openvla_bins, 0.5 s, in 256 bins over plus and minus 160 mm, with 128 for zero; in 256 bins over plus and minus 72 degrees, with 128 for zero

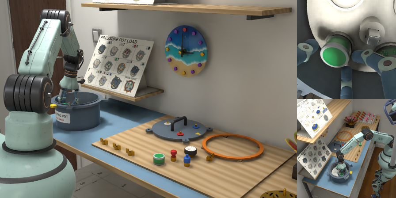R -406 29 1801, -20 94 28, 42 34 -84, 45, tips 0 -54 147, 15 9 147, -17 10 149. Base. Camera 658, 0 -96 -29

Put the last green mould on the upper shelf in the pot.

160 86 84 132 106 117 78 128 128 128 128 127 127 130 127 126 128 128 128
